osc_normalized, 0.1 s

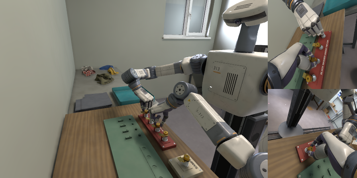R 429 -202 63, 0 0 -100, -65 76 0, 7, tips 15 30 125, 15 61 126, 6 44 74, -10 41 66, -22 39 60. L 429 -62 64, 1 0 -100, -65 76 0, 7, tips 15 -31 125, 15 -62 126, 6 -43 74, -10 -40 66, -21 -39 59. Base. Camera 740 439 457, -32 -88 -35, -94 34 0

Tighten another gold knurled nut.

[0.000, 0.000, 0.000, -0.007, 0.002, -0.307, 1.00, 0.003, 0.012, -0.006, 0.003, -0.014, -0.005, 0.000, 0.000, -0.006, 0.000, 0.000, -0.010, 0.000, 0.000, -0.006, 0.000, 0.000, 0.000, 0.008, 0.006, -0.310, 1.00, 0.000, -0.012, -0.003, 0.002, 0.013, -0.006, 0.004, 0.000, -0.010, 0.000, 0.000, -0.010, -0.001, 0.000, -0.007, 0.000, 0.000, 0.000]
